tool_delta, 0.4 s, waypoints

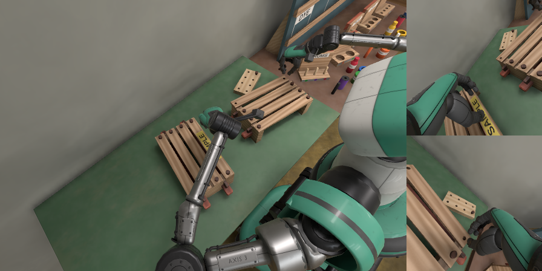R 325 695 739, 1 100 0, -75 1 66, 9, tips 15 35 124, 23 56 125, 6 62 126, -10 40 66, -22 39 59. L 12 647 419, 0 100 4, 30 4 -95, 42, tips 15 -18 125, 24 -75 125, 6 -75 126, -10 -40 66, -21 -39 60. Base. Camera 828, -5 85 52, 100 6 0

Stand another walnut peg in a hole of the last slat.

R500500500500500500491t500507500i500494500m500499499r500500500l500500500 L500500500500500500501t500500500i500500500m500501500r500500500l501500500 B500500500
